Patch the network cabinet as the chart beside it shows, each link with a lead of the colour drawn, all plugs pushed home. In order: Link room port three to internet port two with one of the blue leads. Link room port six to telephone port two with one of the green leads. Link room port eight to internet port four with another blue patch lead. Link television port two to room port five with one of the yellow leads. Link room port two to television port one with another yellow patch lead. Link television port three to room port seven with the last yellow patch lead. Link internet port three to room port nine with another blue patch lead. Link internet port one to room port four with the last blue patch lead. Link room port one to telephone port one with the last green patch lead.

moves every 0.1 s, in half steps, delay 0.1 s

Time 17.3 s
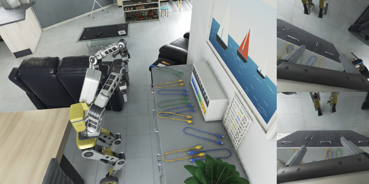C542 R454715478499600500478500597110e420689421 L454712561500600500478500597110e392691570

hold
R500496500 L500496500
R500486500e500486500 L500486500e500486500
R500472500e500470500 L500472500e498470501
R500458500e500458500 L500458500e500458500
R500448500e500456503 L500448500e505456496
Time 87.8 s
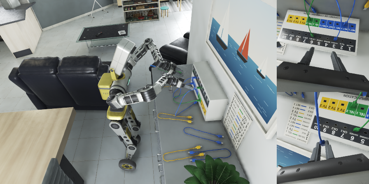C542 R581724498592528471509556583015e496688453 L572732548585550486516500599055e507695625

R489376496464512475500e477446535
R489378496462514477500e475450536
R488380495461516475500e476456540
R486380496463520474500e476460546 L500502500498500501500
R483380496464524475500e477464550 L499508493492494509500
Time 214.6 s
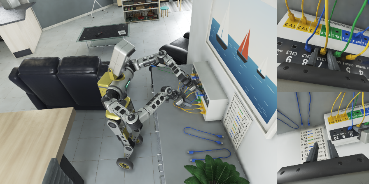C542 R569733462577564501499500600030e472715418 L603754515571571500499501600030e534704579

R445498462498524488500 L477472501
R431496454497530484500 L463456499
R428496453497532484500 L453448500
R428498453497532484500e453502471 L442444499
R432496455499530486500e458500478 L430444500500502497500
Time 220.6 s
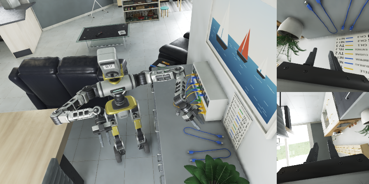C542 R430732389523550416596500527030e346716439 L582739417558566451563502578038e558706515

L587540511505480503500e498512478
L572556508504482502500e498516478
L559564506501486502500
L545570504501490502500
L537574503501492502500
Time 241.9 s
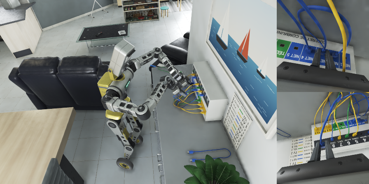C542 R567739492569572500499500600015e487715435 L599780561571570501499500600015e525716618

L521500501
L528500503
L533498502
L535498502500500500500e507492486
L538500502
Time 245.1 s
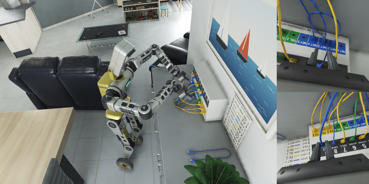C542 R580751493569572501499500600015e491721442 L588761561572569500500501600030e518710626

R555534504 L448424499
R551530505 L448422499502500499500
R531518503 L445422499501500494500e477474513
L445424499501498492500
L452434498501498492500
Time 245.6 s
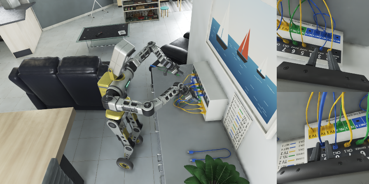C542 R590757493569572501499500600015e495725450 L573740561575567500499501600030e512704630

L463448499501500494500
L480472501500500497500
R500500500
L502500499
hold
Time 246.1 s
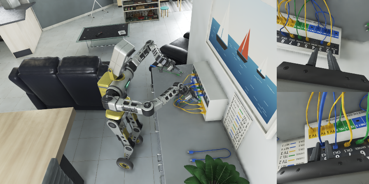C542 R590757493569572501499500600015e494725450 L568733561577564501499500600030e511703631

hold
hold
R515498496
R529498491498500501500 L500500500
R533498496
R528498500
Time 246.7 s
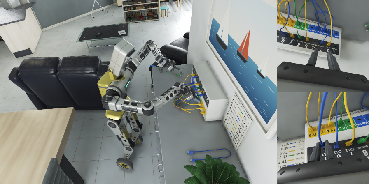C542 R594757492569573500499500600015e496724455 L568733561577564501499500600030e511703631

R521498501
R516500500
R513500500
R511500501
R513500500
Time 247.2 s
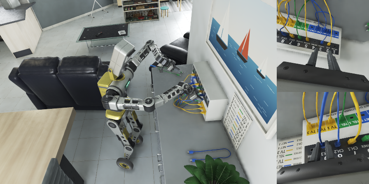C542 R599756492569573500499500600015e497724460 L568733561577564501499500600030e511703631

R514500499
R520500499
R528502500
R528502500
R533502499499500496500
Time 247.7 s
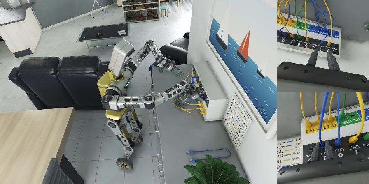C542 R602756492568574500500500600015e498723468 L567733561577564501499500600030e511703631

R528502500
R530502499
hold
R528502500
R520500499
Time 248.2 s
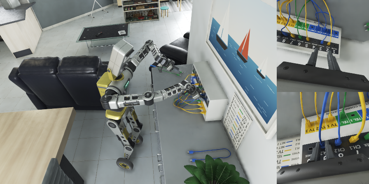C542 R602756492566575500500501600015e498722473 L567732561577564501499500600030e511703631

R510502500
R503502500
R498500501
R498500501e497494487
R498500501
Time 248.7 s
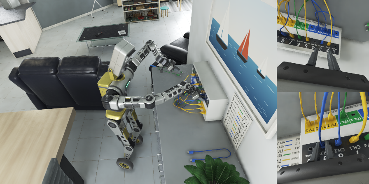C542 R602756492569573500500501600015e498723465 L569733561576564501499500600030e511703631

hold
hold
R506500501
R511500501
R508500501
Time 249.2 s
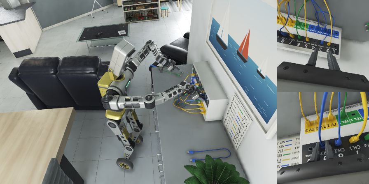C542 R602756492569573500500501600015e498722467 L568733561577564501499500600030e511703631

R504500499500500497515
R503500500
hold
hold
R497496500 L501500494499502498500
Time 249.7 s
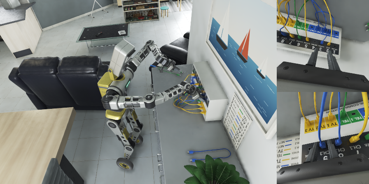C542 R603756492569572500500500600030e498722466 L568733561577564501499500600030e511703631

R489486499 L505500462499510496500
R479472499 L510498427500520490500
R465458498 L511496410498524488500e531476456
R453448497 L510496409498524488500e530476455
R439442498 L510496409498524488500e532482450
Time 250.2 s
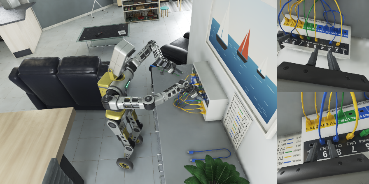C542 R597749492569572500500501600030e496718456 L570733546580559489513501599030e517699622

R427444496 L510498409498524488500e530490449
R420448485499504498500 L511498410497524487500e527492451
R419456471499506496500 L511498416498522488500
R424468449499510493500 L506498448499514493500
R430482428498516488500 L502500480
